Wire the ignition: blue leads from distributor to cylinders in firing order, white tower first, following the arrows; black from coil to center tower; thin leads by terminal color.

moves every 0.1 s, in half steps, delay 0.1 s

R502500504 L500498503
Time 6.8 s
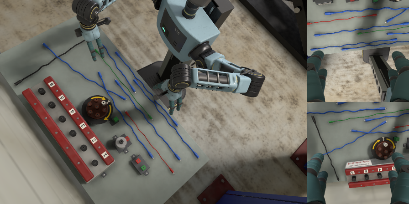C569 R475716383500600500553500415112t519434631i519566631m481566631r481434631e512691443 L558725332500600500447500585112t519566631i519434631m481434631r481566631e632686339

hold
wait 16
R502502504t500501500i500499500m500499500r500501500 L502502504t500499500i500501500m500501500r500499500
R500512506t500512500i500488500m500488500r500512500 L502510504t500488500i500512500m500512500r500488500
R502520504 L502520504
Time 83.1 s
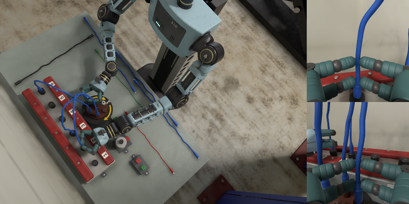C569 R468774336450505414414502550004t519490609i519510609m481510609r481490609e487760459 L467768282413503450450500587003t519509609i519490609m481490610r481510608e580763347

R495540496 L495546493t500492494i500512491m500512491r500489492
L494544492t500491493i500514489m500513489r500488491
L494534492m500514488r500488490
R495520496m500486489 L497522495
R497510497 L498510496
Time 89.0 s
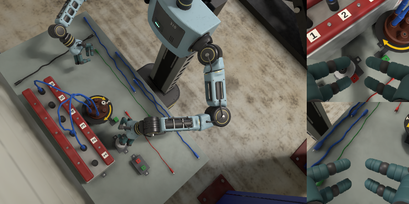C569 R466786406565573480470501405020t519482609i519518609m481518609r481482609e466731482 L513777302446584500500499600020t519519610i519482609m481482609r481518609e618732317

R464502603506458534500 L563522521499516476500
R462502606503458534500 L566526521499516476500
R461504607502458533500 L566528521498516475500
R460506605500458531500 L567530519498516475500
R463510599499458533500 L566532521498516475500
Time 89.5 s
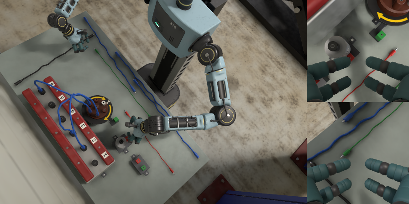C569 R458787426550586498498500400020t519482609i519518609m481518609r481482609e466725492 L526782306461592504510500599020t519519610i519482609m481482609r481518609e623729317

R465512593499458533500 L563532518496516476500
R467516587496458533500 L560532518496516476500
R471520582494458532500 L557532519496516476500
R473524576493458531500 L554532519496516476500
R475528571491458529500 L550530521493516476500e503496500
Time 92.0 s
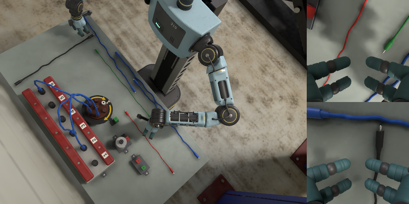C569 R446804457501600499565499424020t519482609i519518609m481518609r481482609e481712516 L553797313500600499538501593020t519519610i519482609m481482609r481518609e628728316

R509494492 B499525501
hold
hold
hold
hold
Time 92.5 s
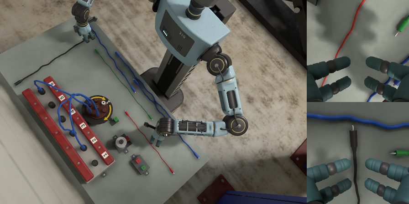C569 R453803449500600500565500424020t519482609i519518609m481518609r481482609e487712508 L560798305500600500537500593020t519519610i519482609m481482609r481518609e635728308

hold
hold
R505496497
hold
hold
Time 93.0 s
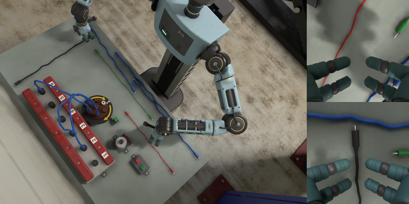C569 R453803449500600500565500424020t519482609i519518609m481518609r481482609e487712508 L560798305500600500537500593020t519519610i519482609m481482609r481518609e635728309

hold
hold
hold
R506522502500496500500
R508544506500492500500
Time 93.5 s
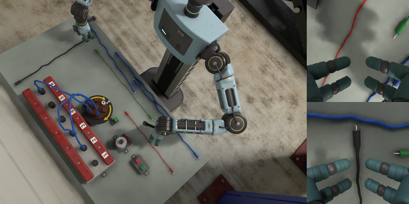C569 R452803450500600500565500424020t519482609i519518609m481518609r481482609e487712508 L559798306500600500537500593020t519519610i519482609m481482609r481518609e635728309

R508562506500490500500
R505564504
R503556503
R502542501
R503524500
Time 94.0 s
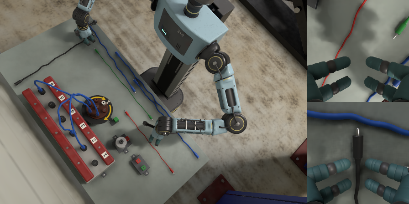C569 R453814450501600500569499427020t519482609i519518609m481518609r481482609e485716506 L559798306500600500537500593020t519519610i519482609m481482609r481518609e635728309

hold
R503506500
Rt500499500
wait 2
R502506501t500504501i500496501m500496501r500504501
hold
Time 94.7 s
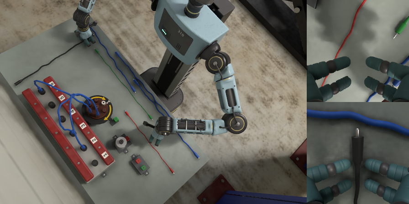C569 R453816450500600500569500427019t519482608i519517608m481518608r481483608e485718505 L560798306500600500537500593020t519519610i519482609m481482609r481518609e635728309

R502504501t500504501i500496501m500496501r500504501
R502502501t500504501i500496501m500496501r500504501
Rt500504501i500496501m500496501r500504501
Rt500504501i500496501m500496501r500505501
Rt500499500i500501500m500495500r500505500
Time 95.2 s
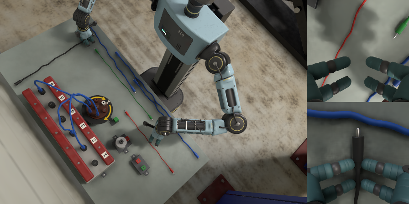C569 R453816450500600500569500427007t519489609i519512609m481511609r481489609e485718505 L559798306500600500537500593020t519519610i519482609m481482609r481518609e635728309

Rm500495500r500505500
Rm500495500r500506500
Rt500503499i500496498m500497498r500503498
R502496501t500507496i500490494m500492493r500509493
R503488500t500510493i500486490m500487488r500513488
R503474500i500487490m500486488r500514488
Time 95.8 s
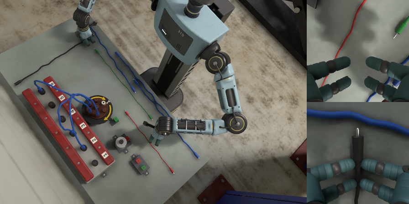C569 R453816450500600500569500427006t519489609i519511608m481510610r481491610e485717505 L560798306500600500537500593020t519519610i519482609m481482609r481518609e635728309

R503462500t500507495i500489492m500488490r500512490
R503456503t500505498i500493496m500492494r500508494
R502456501t500504498i500495497m500493495r500506495
R502466501
Rr500507495
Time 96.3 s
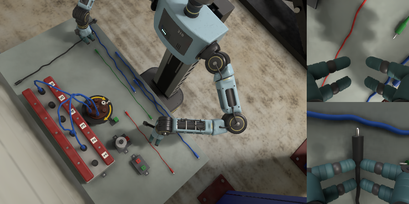C569 R453809450500600500569500427004t519490609i519510608m481510609r481491609e486715507 L559798306500600500537500593020t519519610i519482609m481482609r481518609e635728309

hold
hold
hold
R514492493500504500500
R529484480500506500500
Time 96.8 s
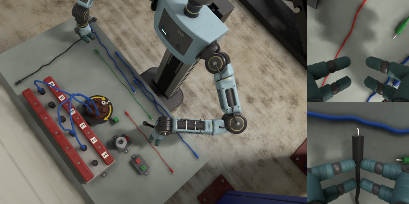C569 R453807450500600500569500427005t519490609i519510608m481510609r481491609e487714508 L559798306500600500537500593020t519519610i519482609m481482609r481518609e635728309

R556472461500512500500
R581460443500518500500
R600454430500522500500
R612452422500526500500i500493496r500508495
R617454415500530500500t500505497i500492495m500491494r500509494
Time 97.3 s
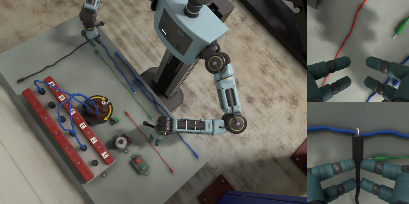C569 R466801441500600500561500421005t519490609i519510608m481510609r481491609e487713508 L559798306500600500537500593020t519519610i519482609m481482609r481518609e635728309

R617458410500532500500t500506495i500491493m500490492r500510492
R609462401500536500500t500507495i500490492m500488491r500512491
R601468391498538499500t500508494i500488491m500487490r500513490e453560409
R590476380498540499500i500487491m500486489r500514489
R581480372498542499500t500508494
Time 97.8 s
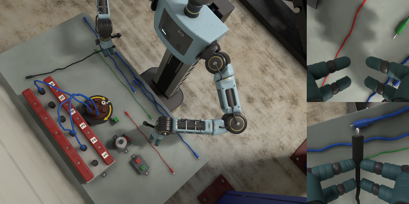C569 R487793422500600500541500409004t519490608i519510608m481510609r481491609e481721498 L559798306500600500537500593020t519519610i519482609m481482609r481518609e635728309

R573486366498542499500
R566488362500544500500
R559492357500544500500
R555494356499544502500
R551498355497544500500e520536345
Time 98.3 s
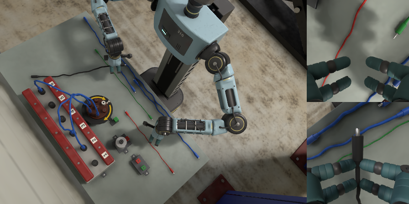C569 R500791395500600501513501401003t519490608i519510608m481510609r481491609e474735470 L559798305500600500537500593020t519519610i519482609m481482609r481518609e635728309

R549502354497544500500e532526349
R548508355497546500500
R548516358497546500500
R552536372497546500500
R554560391497544500500
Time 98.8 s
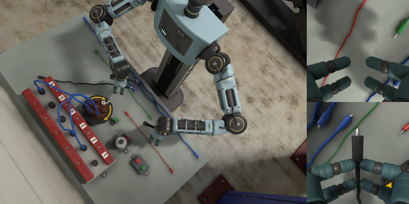C569 R509793366500600502483502401003t519490608i519510608m481510609r481491609e481741440 L560798305500600500537500593020t519519610i519482609m481482609r481518609e635728309

R550586424496536502500
R541604456496526502500
R529602480496516502500
R521592494
R511562499
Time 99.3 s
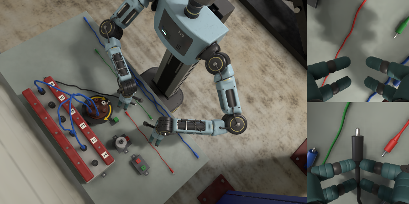C569 R518809353500600501463501407003t519490608i519510608m481510609r481491609e493747425 L560798305500600500537500593020t519519610i519482609m481482609r481518609e635728309

R506536502
hold
Rt500506496i500491494m500490492r500510492
Rt500504498i500495497m500493496r500507496
hold
